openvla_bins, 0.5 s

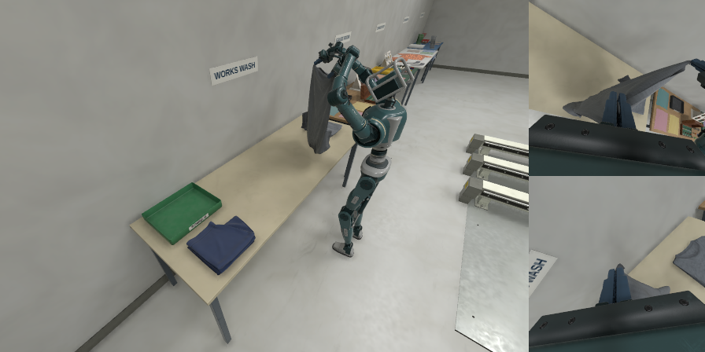R 411 -901 1754, -58 12 80, 81 6 58, 2. L 427 -656 1439, -35 21 91, 49 -79 36, 4. Base. Camera 1110, -2 -78 -62

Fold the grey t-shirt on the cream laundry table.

119 120 137 143 123 113 2 144 123 133 129 125 110 13 128 128 128
